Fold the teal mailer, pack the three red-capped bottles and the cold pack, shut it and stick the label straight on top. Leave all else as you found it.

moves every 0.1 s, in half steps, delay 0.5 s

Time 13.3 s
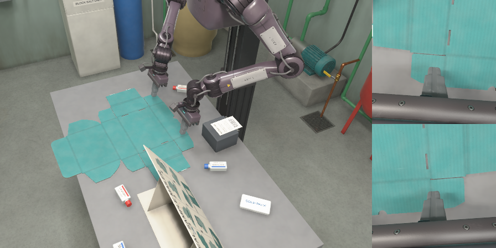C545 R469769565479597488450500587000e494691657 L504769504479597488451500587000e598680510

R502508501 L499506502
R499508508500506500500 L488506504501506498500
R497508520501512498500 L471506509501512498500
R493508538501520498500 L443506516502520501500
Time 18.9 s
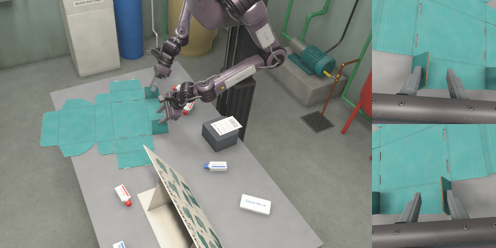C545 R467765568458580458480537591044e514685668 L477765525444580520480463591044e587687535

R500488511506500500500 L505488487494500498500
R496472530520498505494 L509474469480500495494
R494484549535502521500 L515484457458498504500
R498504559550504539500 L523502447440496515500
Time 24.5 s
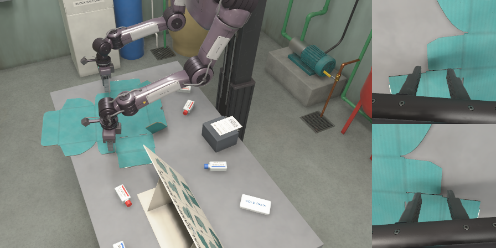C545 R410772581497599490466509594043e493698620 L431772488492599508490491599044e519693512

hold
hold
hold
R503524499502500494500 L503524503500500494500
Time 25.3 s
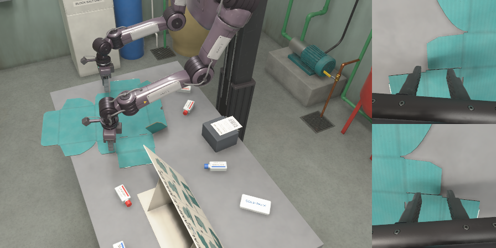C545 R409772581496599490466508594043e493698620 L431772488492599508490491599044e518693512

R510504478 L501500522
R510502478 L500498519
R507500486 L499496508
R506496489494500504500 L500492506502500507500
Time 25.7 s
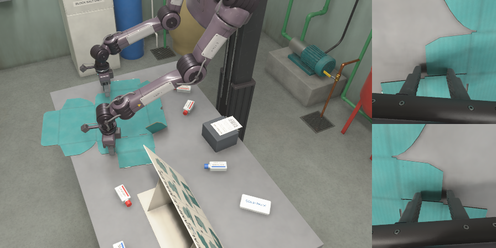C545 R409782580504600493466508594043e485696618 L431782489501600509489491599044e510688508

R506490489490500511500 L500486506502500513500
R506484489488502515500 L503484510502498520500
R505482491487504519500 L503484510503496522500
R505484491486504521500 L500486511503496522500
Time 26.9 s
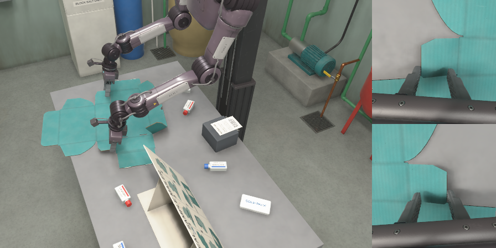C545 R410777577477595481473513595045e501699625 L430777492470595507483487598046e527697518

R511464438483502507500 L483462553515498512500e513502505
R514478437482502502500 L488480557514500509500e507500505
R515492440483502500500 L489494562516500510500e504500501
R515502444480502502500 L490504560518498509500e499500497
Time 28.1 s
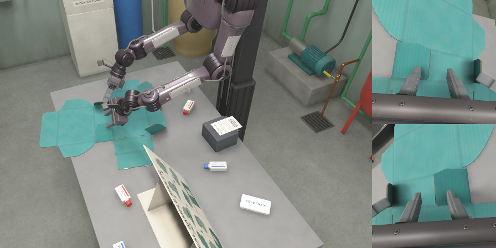C545 R414769548458575449480547586043e513699617 L422769520440575527480453586044e536698527

R511444614543490475521 L559446404472510460520
R528478620536490470500 L576480404479508457500
R544510623530492470526 L590510407487506459534
R554530623527494471500 L600528410490508463500
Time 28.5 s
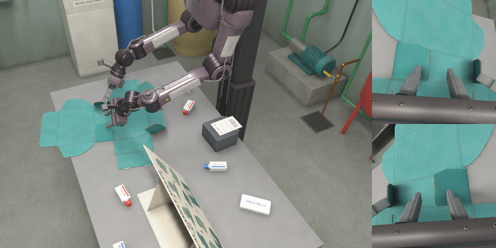C545 R413763555458580456479538590043e514699620 L423762513444580521480461590044e538699525

R558540618526492469507 L601538419490510463508
R557564598526484462500 L592566437492516457500
R549582572525476460500 L572582458495522454500
R528556542516484474500 L542556477498516470500
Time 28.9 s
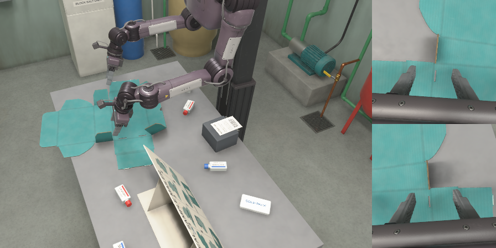C545 R418758580478595478478517596078e514699623 L439757492471595510477483596077e537699519

R507518515 L513518492500506489500
R505500504503500499500
hold
hold
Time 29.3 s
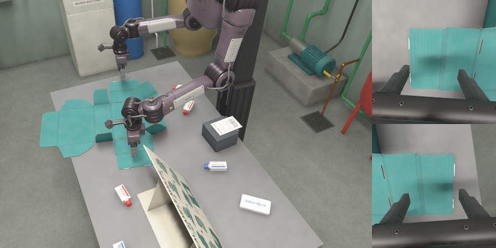C545 R430771602505600496469506595085e511699624 L459771478503600506486494599085e535698508

R500498500
hold
hold
L500498500
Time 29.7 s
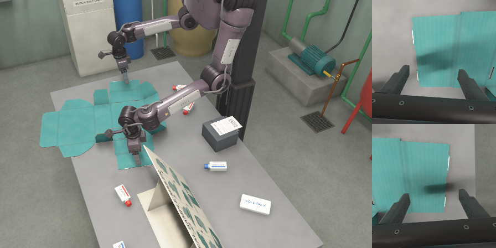C545 R431774603510600499468504595085e510699625 L460773477508599506488495599085e534697507

hold
hold
hold
hold
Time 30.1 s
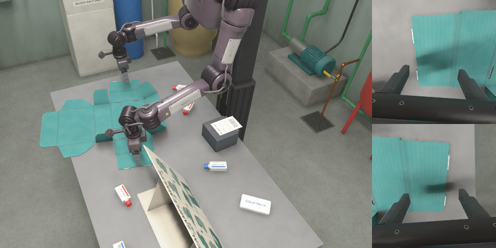C545 R430774603510600499468504595085e509700625 L460774477508599506488495599085e534697506

R499520491 L496520499
R499540485 L494540498
R501542485 L496540499
R500530487 L497530501
R503514486 L497514508
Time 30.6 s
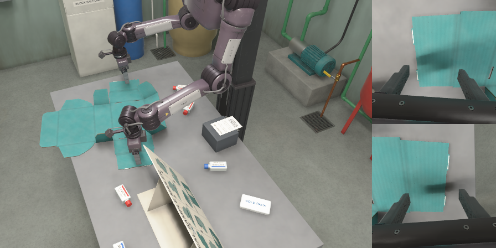C545 R431773603510600499468504595085e509700625 L460773477508599506488495599085e534697506

R505502485 L498502516
R507500487 L498498516
R505496493497498501500 L500494506499500502500
R504488495492500510500 L501488504500500513500
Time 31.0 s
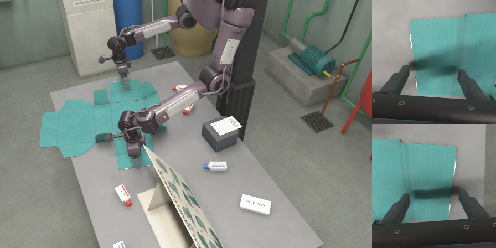C545 R430781600510600499468504595085e505699627 L459781477508599506488495599085e532696502

R502480494486500521500 L502480505503500522500
R506478496483502524500 L502478505505498527500
R506480496481502523500 L502480507506496530500
R502482494481504525500 L499482508506496532500
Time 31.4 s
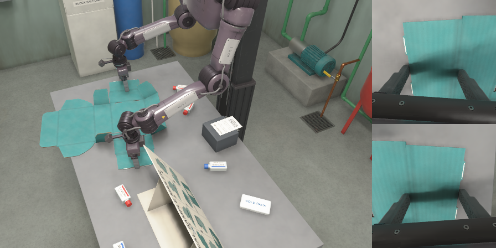C545 R430782598509600500468503595086e506699628 L458782479508600505488496599086e532696503

R498482493481506525500 L497482508508496532500
R498482493477508524500 L495482507510492531500
R499480491472512524500 L495482507514486532500
R499480491468518525500 L495480509520482534500
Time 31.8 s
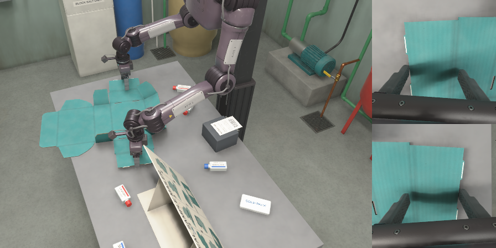C545 R431778598495599491469507595086e516699631 L458778479492599507487492599086e542698507

R499476491462520523500 L496478511523482536500
R503464486454516518500 L497466516534484535500
R508452477445510510500 L496454524546490533500
R512450466443506499500 L494452536551494524500
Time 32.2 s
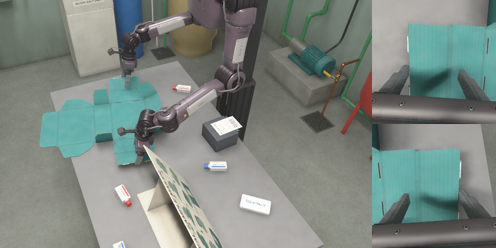C545 R430775597477594476472517594086e527696632 L457774479468594511484483597086e549699514

R511452457448502492500 L491454543550498515500e470498470
R513456445462500493500 L489456555539500510500e493500476
R516460436476500496500 L489462566526502505500e516502497
R519472433486500497500e514496490 L490472571e528502512
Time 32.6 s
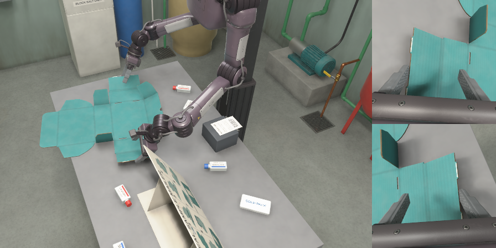C545 R430768596459579455480541589086e533695627 L457768481443579523479459589086e547700519

R521480435e518492510 L489480568e535500516
R517478438e519492511 L487476567502500501500e535498514
R516474436e517494506 L487472567e533498514
R516480431e514494503 L486478569e523498525
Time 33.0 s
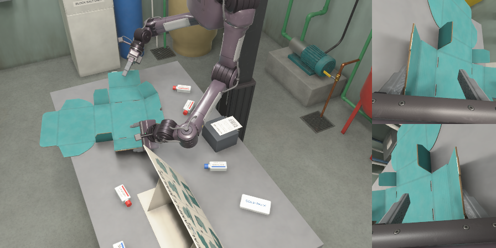C545 R432759585461562432484568572086e532695623 L454758491435562544483432571085e545700516

R516488429e509496505 L486486569
R515498433e503500503 L487498567
R514508441e500500494 L488508564
R514512454e494502498 L491512550
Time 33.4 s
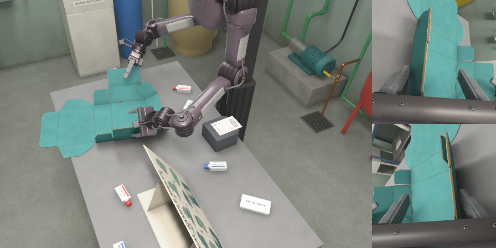C545 R436753571462560430484570569085e536694625 L451753505435561546484430569085e553699520

R509508475502500501500e491502514 L495510526499496502500
R494492534515500505500e503498533 L508492465494478506500
R482472593531504509500 L523470404482460509503
R477452615545506510500 L530448383464464506500
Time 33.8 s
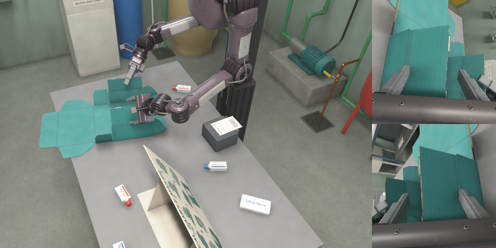C545 R439752556461560430485571569085e537693625 L448751520435560546484430569085e555699529

R473442607557508505496 L533436393446474504492
R461446575562508492500 L551450433435482509500e601458527
R446456538559506478479 L572470477433490515474e621436541
R433480498549504469500 L587496512441496517500e610422554
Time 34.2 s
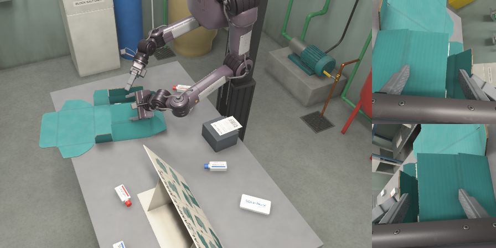C545 R438752558459565436483564575085e539692631 L448751518429560536478432570085e562697535

R421506470540504463477 L591518536450502521477e589420548
R415524457530498462500 L590538546466506520500
R421536453520490460500 L584554544483506513500
R436554460503482463496 L577568540498502506500
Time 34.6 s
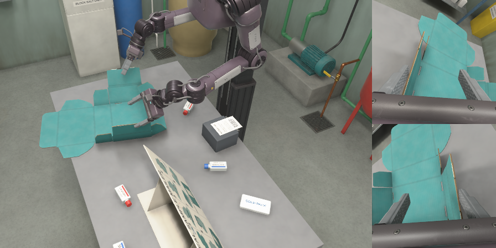C545 R431741577458585469488528595080e528695638 L458741500422562498468462587078e581688543

R456584480477476464500 L570584537515494495500
R481588493464478470500 L553574531521492488500
R499550497475488487500 L525536519513496494497
R502512501492496499500
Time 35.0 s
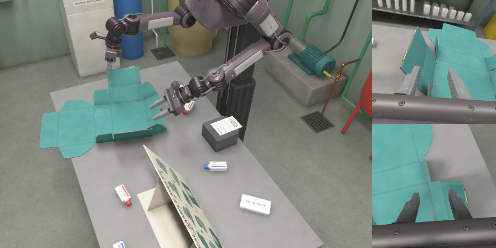C545 R414744571484599495491503600050e495699619 L477746508414548481472488595048e597674549

L502500501
hold
hold
hold
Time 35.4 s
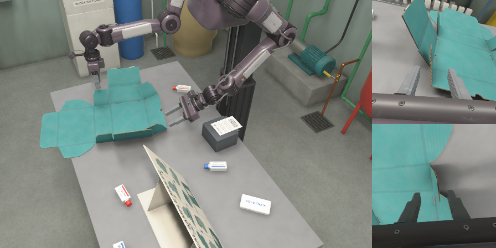C545 R405759566510597480479522595046e485694603 L489761515416552483469480593048e597673550

hold
hold
hold
hold
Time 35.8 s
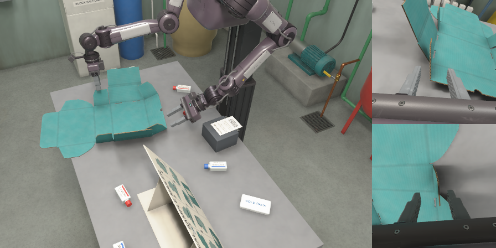C545 R405760566510597479478523595046e485694603 L490762515416552483469479593045e597673550

hold
R504498501 L504498499
R506498502
hold
